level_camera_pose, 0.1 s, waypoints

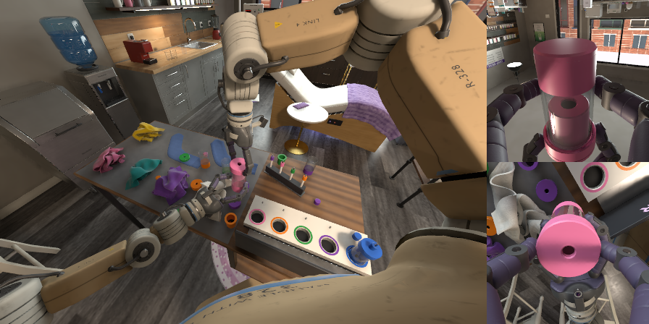R -9 357 341, -2 100 -2, 52 -1 -85, 51, tips 0 -34 145, 0 34 146. L -12 428 337, 74 1 67, -67 0 74, 42, tips 0 29 146, 0 -30 146. Base. Head -22 46. Camera 1512, 1 71 70, 100 -1 0
R498589335498600498552499415051t500500500i500500500 L497607334574501567433500574042t500500500i500500500 B500500500 E500500

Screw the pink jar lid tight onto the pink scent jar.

R498589335499600498526498403037t500530489i500456482 L497607334574501568432501574027t500471490i500541482 B499499500 E502500
